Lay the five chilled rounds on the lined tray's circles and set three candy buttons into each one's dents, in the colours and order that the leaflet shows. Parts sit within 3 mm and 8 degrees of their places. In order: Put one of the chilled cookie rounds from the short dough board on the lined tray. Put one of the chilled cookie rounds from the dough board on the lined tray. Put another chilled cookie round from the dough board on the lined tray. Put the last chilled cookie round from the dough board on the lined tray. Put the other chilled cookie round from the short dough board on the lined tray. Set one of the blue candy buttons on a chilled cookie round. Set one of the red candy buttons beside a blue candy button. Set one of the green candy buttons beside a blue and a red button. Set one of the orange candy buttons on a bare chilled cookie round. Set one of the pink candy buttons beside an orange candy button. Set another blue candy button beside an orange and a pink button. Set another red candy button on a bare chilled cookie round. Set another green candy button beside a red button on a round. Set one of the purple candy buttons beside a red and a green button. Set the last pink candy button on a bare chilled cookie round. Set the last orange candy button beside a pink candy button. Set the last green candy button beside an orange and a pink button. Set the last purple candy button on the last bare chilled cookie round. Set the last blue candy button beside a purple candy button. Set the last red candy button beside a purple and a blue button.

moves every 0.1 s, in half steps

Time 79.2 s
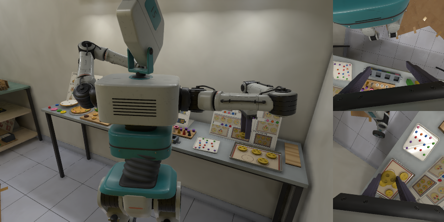C522 R606634490508600500500500600054e599560415 L467616520500600500400500509128e395529526

R499500503
L498500501
hold
hold
hold
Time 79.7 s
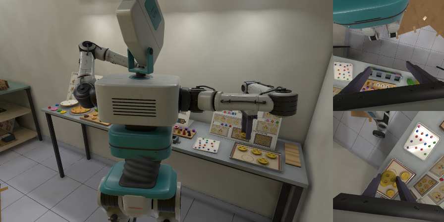C522 R606634488508600500502500600054e599560414 L468616520500600500401500510128e395529527

R503536501500506500500
R508572504500510500500
R514572508500514500500
R519554510500516500500
R521544511502516499500
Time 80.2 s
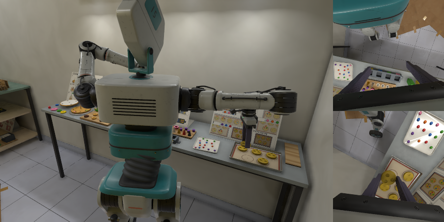C522 R609648489507600498512501599054e601561418 L468616520500600500401500510128e395529527

R524544512502516499500
R524542512500516500500
R525538514500518500500
R522534513501518497500
R518534508501516497500
